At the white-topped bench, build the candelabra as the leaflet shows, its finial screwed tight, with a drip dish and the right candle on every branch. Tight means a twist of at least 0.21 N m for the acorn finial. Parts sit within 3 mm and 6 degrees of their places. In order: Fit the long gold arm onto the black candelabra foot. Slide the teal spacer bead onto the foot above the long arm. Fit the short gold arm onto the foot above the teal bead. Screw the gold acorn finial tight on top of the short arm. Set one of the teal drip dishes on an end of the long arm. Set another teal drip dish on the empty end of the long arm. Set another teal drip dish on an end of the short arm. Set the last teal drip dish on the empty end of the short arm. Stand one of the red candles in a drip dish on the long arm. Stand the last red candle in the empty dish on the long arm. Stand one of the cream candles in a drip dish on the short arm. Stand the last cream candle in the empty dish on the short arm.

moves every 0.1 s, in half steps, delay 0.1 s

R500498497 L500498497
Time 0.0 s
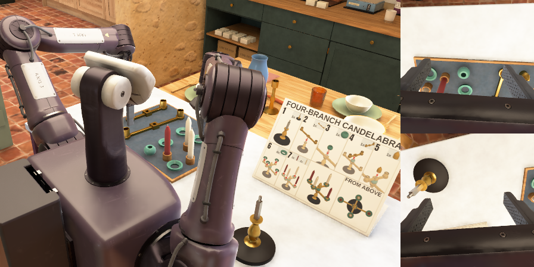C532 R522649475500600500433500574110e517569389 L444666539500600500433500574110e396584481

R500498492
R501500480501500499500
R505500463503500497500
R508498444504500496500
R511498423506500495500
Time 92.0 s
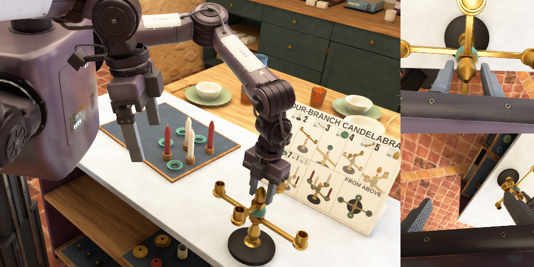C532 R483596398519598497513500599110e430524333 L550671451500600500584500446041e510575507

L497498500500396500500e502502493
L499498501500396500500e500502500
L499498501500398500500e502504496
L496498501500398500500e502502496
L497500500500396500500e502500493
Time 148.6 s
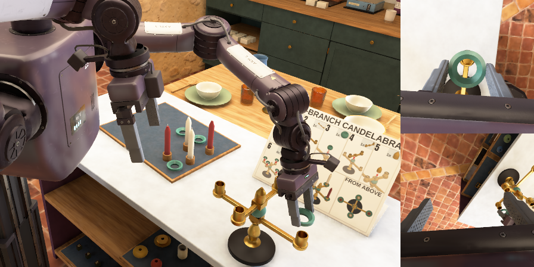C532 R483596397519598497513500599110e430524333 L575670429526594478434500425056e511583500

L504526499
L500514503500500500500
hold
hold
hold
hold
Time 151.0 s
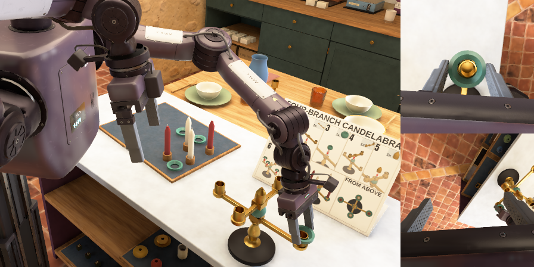C532 R483596398519598497513500599110e430523332 L576680428526594478434500425056e512588497

L499510501
L499508501
L499506501
L496506501
L497506503
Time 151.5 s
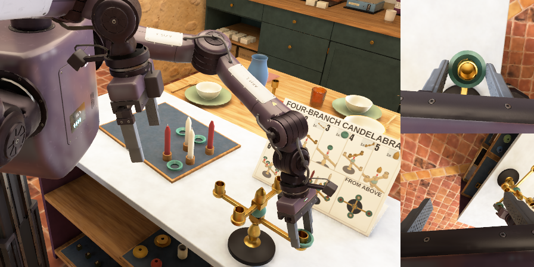C532 R483596398519598497513500599110e430523332 L576684428526594478434500425056e512590496

hold
L497500500
hold
hold
hold
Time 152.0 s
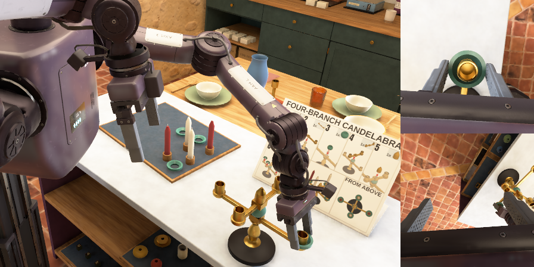C532 R483596398519598497513500599110e430523332 L576685428526594478434500425056e512590496

L497498503500500500514
hold
hold
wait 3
L499494501
L499484501
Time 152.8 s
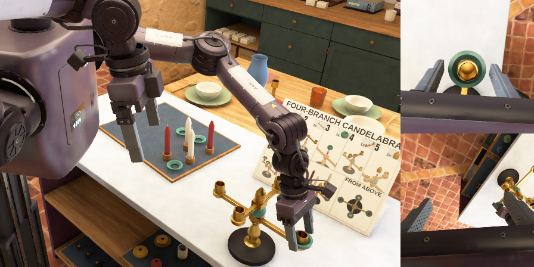C532 R483596398519598497513500599110e430523332 L576684428526594478434500425070e512590496

L496468504
L491446511
L486430526500498500500
L481424550501496501500
L477428570503496503500
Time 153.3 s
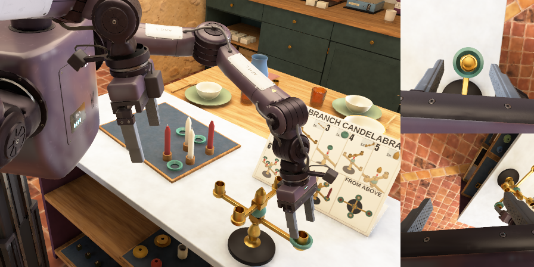C532 R483596397519598498513500599110e430523332 L574671432526594478435500424070e511582505

L475446585504494504500
L473464595503492506500
L472478601503492506500
L474488605503492506500
L472496606505490506500
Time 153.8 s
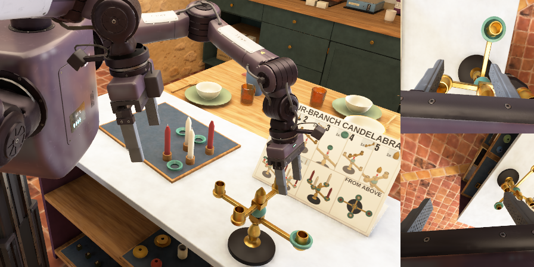C532 R483596398519598497513500599110e430523332 L567660457524595482440500420070e502576527

L472502603505490506500
L474508602503492506500e461494552
L474510602503492506506e456500553
L471508602504492504500e455504549
L467510600504492504500
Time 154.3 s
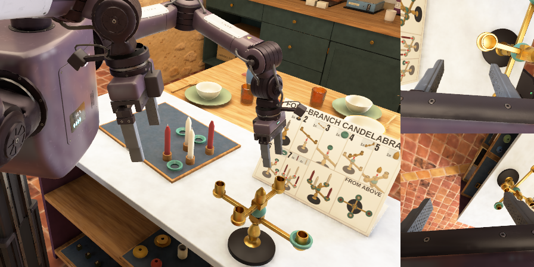C532 R483596398519598497513500599110e431523332 L561661487520597487447500415070e489576543

L466510599503492506500
L463510599503492506500
L461510597504490504500
L460510596504490504500
L457508596503492506500
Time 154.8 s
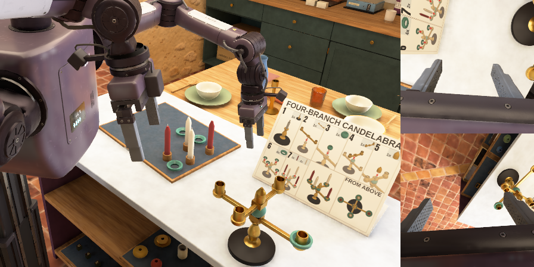C532 R483596398519598497513500599110e431523332 L551665515517598491455500411076e474579555

L456508594503492506500
L452508593503492506500
L450510591504492504500
L447510591504490504500
L446508589503490506500
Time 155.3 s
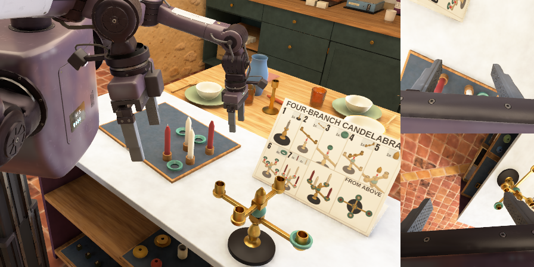C532 R483596398519598497513500599110e431523332 L538668542512599495462500408076e458582562

L443508589503492506500
L441510586503492506500
L439514585503492506500
L439518582503492506500
L441524581503490506500
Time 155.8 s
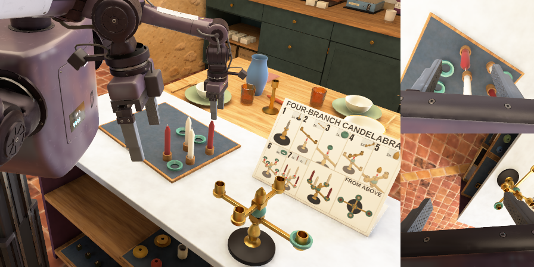C532 R483596398519598497513500599110e431523332 L523672567507600497469500405076e446584564

L440530579503490506500
L438540575503492506500e484508501
L440550568503492506500e493508498
L443560560501492504500e504504499
L448568550503494503500
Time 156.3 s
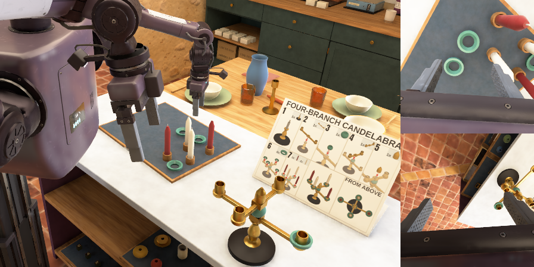C532 R483596398519598497513500599110e430523332 L507684588501600499478499402076e442585565

L453578537501496501500
L461576525
L472560514
L483542505
L489526499
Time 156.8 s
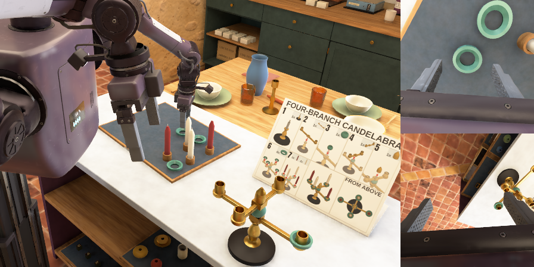C532 R483596398519598497513500599110e431523332 L496703597500600499480499402076e449586564

L493514498
hold
L497498497
hold
hold
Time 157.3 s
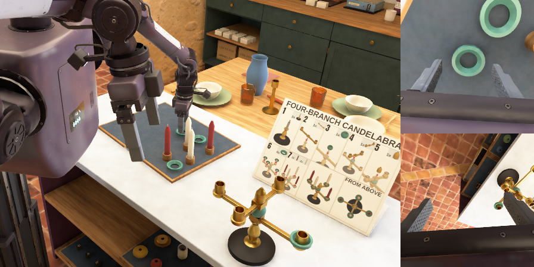C532 R483596398519598497513500599110e431523332 L495706597500600499480499402076e450586564

hold
hold
L499496496
hold
L499498496
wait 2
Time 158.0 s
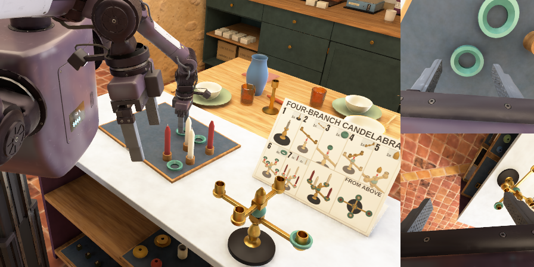C532 R483596398519598497513500599110e431523332 L496706596500600499480499402076e449586564

L499512499
L499524499
L497526497
L497522497
L496514498
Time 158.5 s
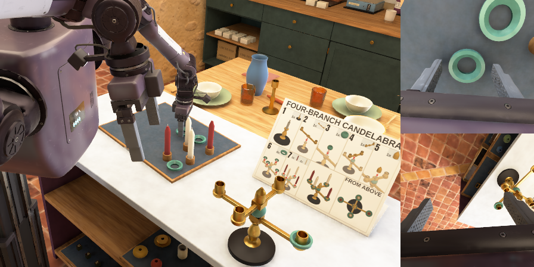C532 R483596398519598497513500599110e431523332 L496712596500600499480499402076e455587562

L497506500
hold
L499498499
L499498499501500501460
L499498499501500501460
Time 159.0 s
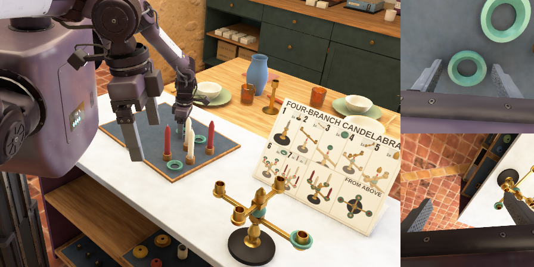C532 R483596398519598497513500599110e431523332 L496714596500600500480500402076e456588562

L497498497500500500460
hold
hold
L499496499
L499496499501500499460
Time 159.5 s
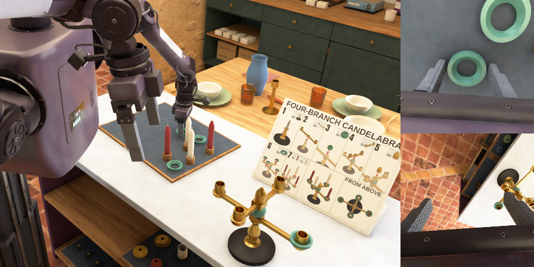C532 R483596398519598497513500599110e431523332 L495714596500600500480500402058e456588562

L499498499501500499490
L499496499500500500490
L499486499500500500490
L500474497
L502452493
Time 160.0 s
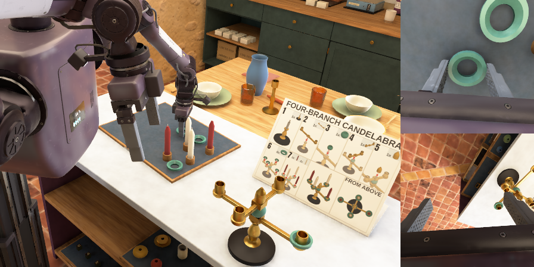C532 R483596398519598497513500599110e431523332 L496711596500600500480500402056e453587563

L506430489
L511412485e453486508
Re506496503 L517404477e460484504
L523402466
L529408458
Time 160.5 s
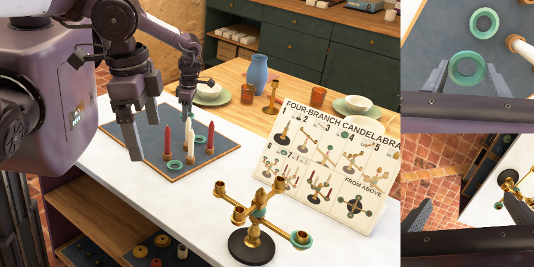C532 R483596398519598497513500599110e431523332 L499690592501600500480501402056e442584565

L539420445
L546434431
L550452422
L554470416
L554484411
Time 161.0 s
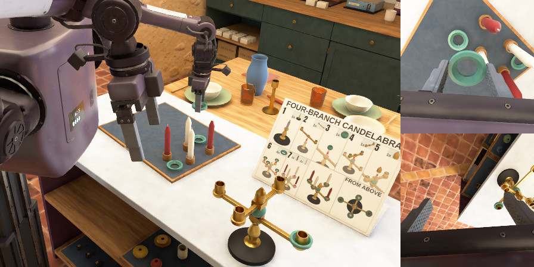C532 R483596398519598497513500599110e431523332 L513672572500600500480500402056e443583564

L553494409
L547500406
L541502403
L536500400
L529498398
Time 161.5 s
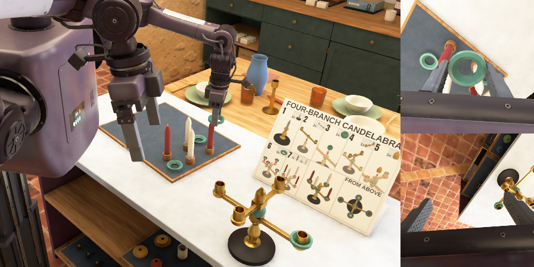C532 R483596398519598497513500599110e431523332 L527672546500600500480500402056e458583562

L521496398
L514496396
Re503500503 L507496394e553496479
L501496394
L495494394
